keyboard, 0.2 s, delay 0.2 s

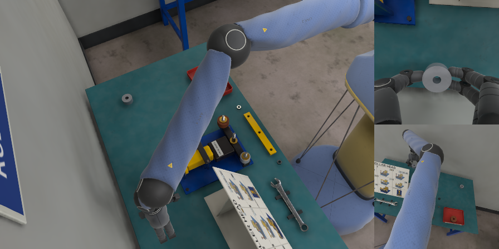R -181 1089 262, -1 100 0, 42 0 -91, 46, tips 0 -36 161, 15 32 160, -15 33 160. Base. Camera 1182, -7 86 51, 100 8 0

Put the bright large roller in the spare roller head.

> d11 r21 w38 q8 x15
